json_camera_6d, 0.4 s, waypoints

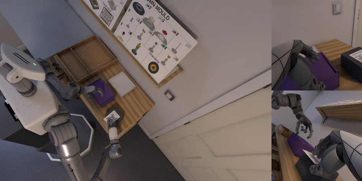R -209 270 1305, -25 -37 89, 1 -93 -38, 28, tips 15 29 134, 26 73 135, 7 73 135, -11 43 71. L -314 57 1337, 28 60 74, -81 57 -15, 62, tips 12 -12 134, 26 -89 135, 7 -90 136, -11 -43 71. Base. Camera 1400, 19 -40 -90
{"right": {"position": [-0.209, 0.270, 1.305], "rotation": [-0.967, 0.086, -0.239, 0.011, -0.926, -0.378], "gripper": 0.028, "thumb": [0.015, 0.029, 0.134], "index": [0.026, 0.073, 0.135], "middle": [0.007, 0.073, 0.135], "ring": [-0.011, 0.043, 0.071]}, "left": {"position": [-0.314, 0.057, 1.337], "rotation": [0.513, 0.561, -0.650, -0.811, 0.566, -0.152], "gripper": 0.062, "thumb": [0.012, -0.012, 0.134], "index": [0.026, -0.089, 0.135], "middle": [0.007, -0.090, 0.136], "ring": [-0.011, -0.043, 0.071]}, "base": [0.000, 0.000, 0.000]}

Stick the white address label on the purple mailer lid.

{"right": {"position": [-0.209, 0.270, 1.306], "rotation": [-0.967, 0.086, -0.239, 0.011, -0.926, -0.377], "gripper": 0.017, "thumb": [0.016, 0.035, 0.134], "index": [0.026, 0.067, 0.135], "middle": [0.007, 0.068, 0.135], "ring": [-0.010, 0.044, 0.070]}, "left": {"position": [-0.314, 0.057, 1.337], "rotation": [0.513, 0.560, -0.650, -0.810, 0.566, -0.152], "gripper": 0.061, "thumb": [0.013, -0.012, 0.134], "index": [0.026, -0.089, 0.135], "middle": [0.007, -0.090, 0.136], "ring": [-0.011, -0.043, 0.070]}, "base": [0.001, 0.000, 0.001]}
